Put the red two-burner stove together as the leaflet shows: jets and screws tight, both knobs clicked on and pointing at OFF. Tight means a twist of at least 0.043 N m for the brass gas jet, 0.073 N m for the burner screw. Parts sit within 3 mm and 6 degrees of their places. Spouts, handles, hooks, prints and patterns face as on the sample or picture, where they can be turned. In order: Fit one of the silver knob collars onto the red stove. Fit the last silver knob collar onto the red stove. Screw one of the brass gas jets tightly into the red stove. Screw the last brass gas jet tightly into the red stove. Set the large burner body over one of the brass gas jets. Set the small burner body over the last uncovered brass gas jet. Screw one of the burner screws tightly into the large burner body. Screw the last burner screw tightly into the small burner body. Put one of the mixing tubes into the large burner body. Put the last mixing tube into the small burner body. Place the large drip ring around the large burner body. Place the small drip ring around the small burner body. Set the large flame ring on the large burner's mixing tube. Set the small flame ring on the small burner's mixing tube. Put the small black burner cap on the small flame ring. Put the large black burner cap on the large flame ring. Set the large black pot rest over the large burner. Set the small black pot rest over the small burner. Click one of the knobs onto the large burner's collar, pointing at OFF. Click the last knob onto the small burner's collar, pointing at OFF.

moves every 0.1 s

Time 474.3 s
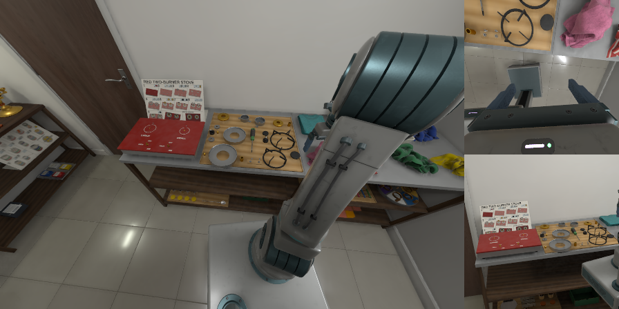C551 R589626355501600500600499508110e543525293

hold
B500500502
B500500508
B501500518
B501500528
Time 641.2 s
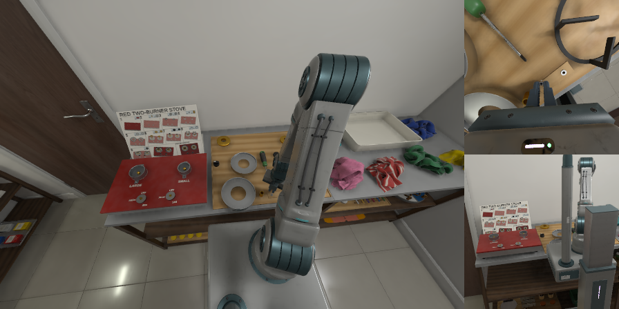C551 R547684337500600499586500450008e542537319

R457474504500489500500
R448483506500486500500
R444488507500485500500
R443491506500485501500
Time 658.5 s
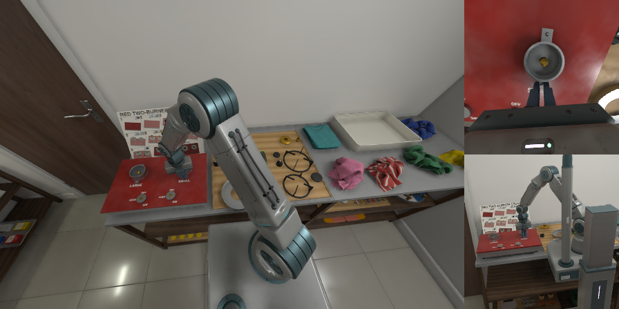C551 R437672350500600500598500520008e484548314

R496500499500556500500
R496500500500556500500
R496500500500552500500
R497500500500534500500
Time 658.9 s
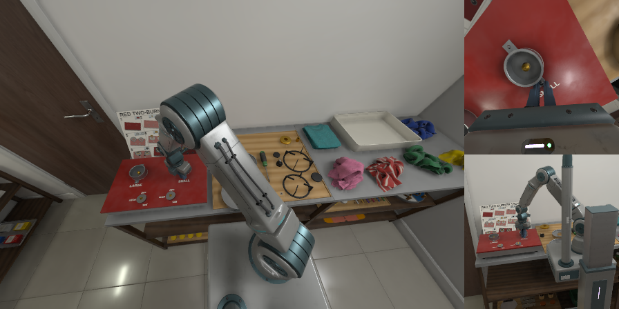C551 R436672350499600500584501446008e478548308

hold
hold
hold
R501500499500478500510
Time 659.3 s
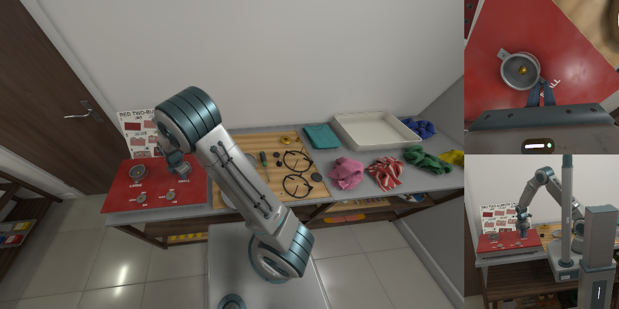C551 R435672350500600501577501436008e477549307

R502500498500455500505
R503500498499443501500
R503500499499443501500e519499520
R503500499500443500500
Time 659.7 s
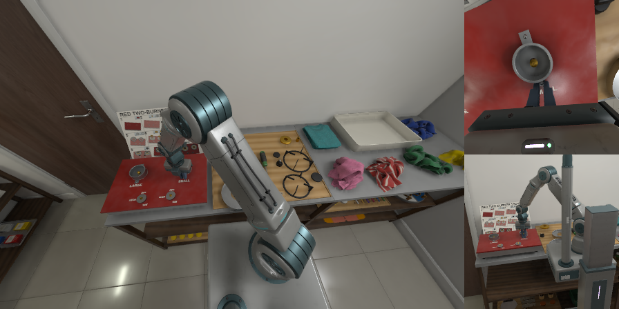C551 R437672350499600500600501499010e483548313

R504500500500443500500
R504500501500444500500
R504500503500448500500
R502500502500466500500
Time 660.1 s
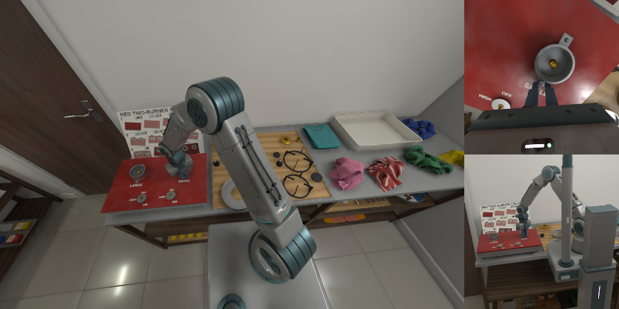C551 R438673350500600500572500570013e489549319

R500500501500490500487
R499500499500520500500
R498500498500542500500
R497500498500554500500
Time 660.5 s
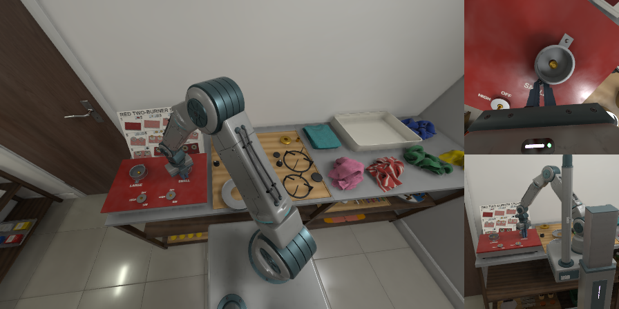C551 R438673350500600500577500564008e487549318

R496500498500557500500
R496500499500557500500
R496500499500556500500
R496500500500556500500
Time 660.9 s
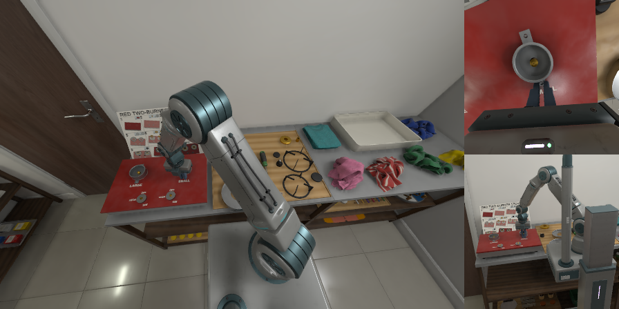C551 R436673350500600500598500481008e481548311

R496500501500552500500
R497500501500534500500
R499500500500510500510
R501500499500480500504
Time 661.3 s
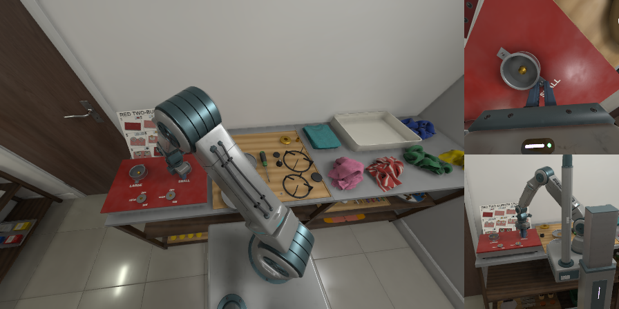C551 R435673350500600500577500437018e477549307

R503500499500457500500
R504500499500446501500
R504500500499443501500
R504500500500443500500
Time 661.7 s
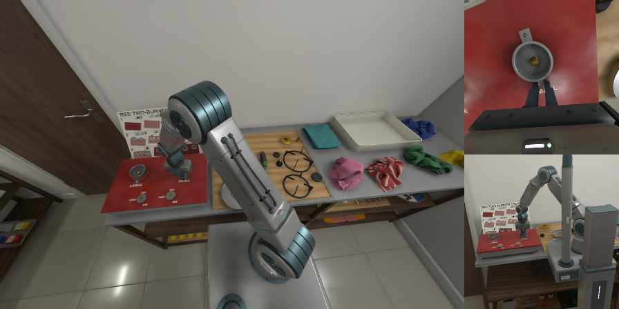C551 R436673350499600500600501499012e482548313

R504500501500444500500
R504500502500444500500e518502519
R504500503500448500500
R502499502500466500500
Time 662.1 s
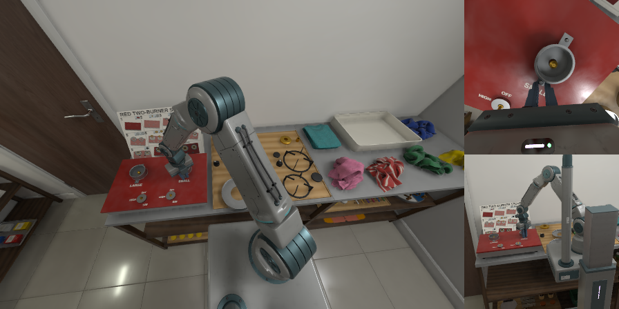C551 R438673350500600500577500564012e489549320

R500499500500490500488
R498500498500520500500
R498500498500543500500
R497500498500554500500
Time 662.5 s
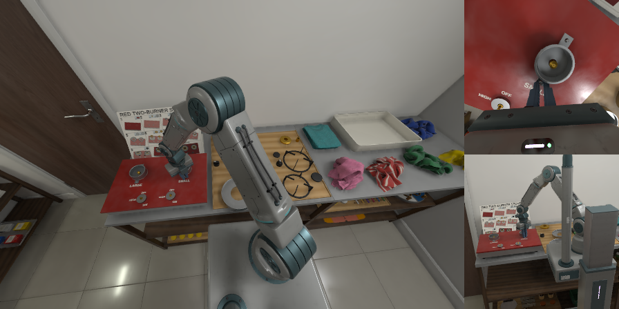C551 R438672350500600500582500557008e488548318

R496500498500556500500
R496500499500556500500
R496500500500556500500
R496500500500556500500
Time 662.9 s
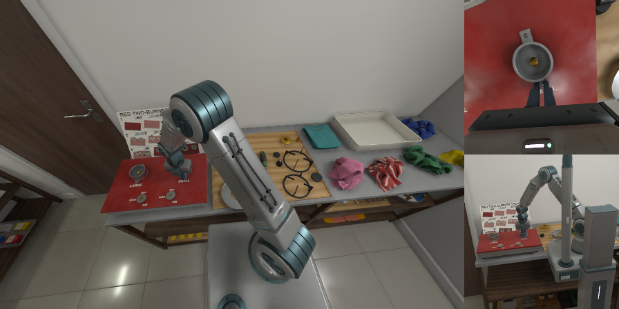C551 R436672350499600500598501481008e481548311

R496500501500552500500
R497500501500534500500
R499500500500514500500
hold
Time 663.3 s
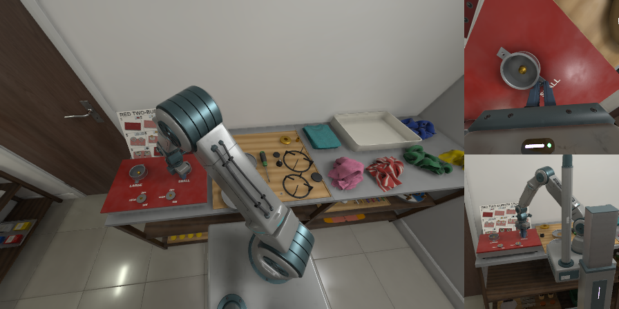C551 R435672350500600500577500436008e477549307

hold
R501500499500477500510
R502500498500455500504
R504500499500444500500
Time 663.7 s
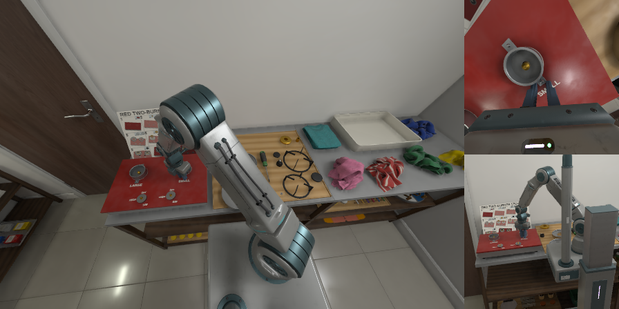C551 R436672350500600500592500461012e479548309

R505500500499444500500
R504500501499444500500
R504500502500444501500
R503500502500444501500
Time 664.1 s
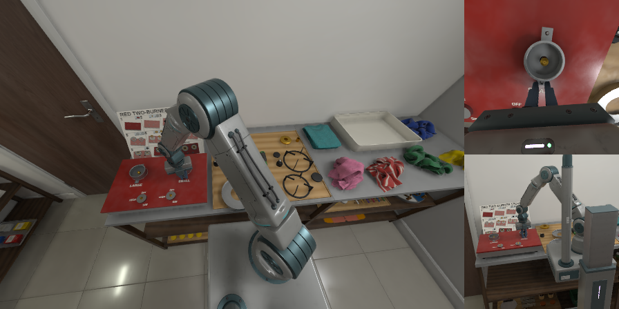C551 R437672350500600499596500529012e486548316

R503500502500448500500
R502500501500466500500
R501500500500490500488
R499500499500520500500
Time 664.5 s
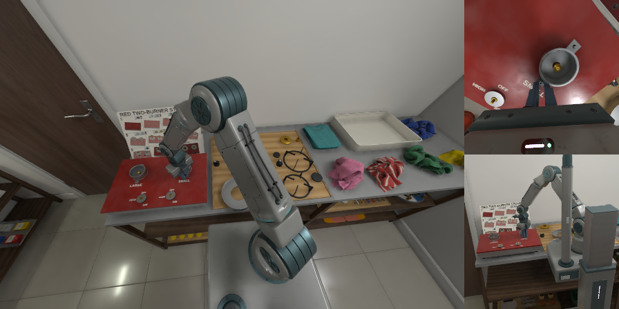C551 R438673351500600500564500577008e489549320

R498500498500543500500
R497500498500554500500
R496500498500556500500
R496500499500556500500
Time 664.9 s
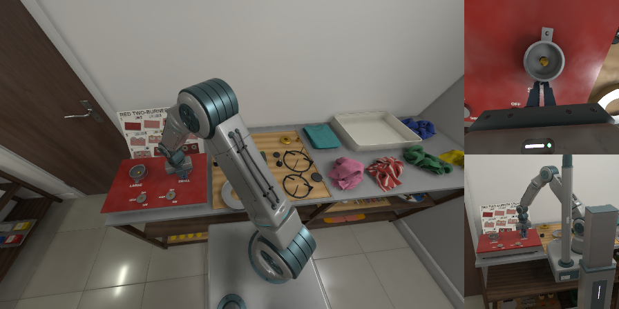C551 R437673350500600500598500520008e484548314

R496500500500556500500
R496500501500556500500
R496500501500553500500e488502489
R497500501500534500500e494501494
